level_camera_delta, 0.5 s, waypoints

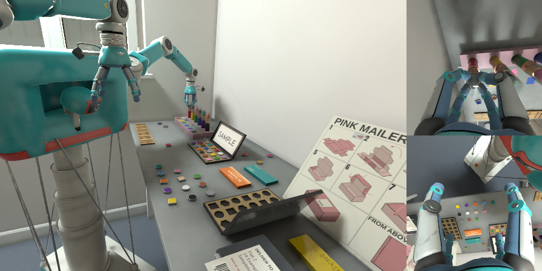R -237 96 600, 0 100 0, 51 0 86, 126, tips 0 -73 123, 72 0 123, 0 72 123, -72 0 123. L -80 278 1428, -2 100 0, 89 2 -46, 19, tips 0 16 122, 17 0 122, 0 -17 122, -16 0 123. Base. Camera 402, 1 33 94, 100 -4 0

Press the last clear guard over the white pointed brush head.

R501499501500500500500 L500494503500499499485t500474482i465500474m500536473r536498472
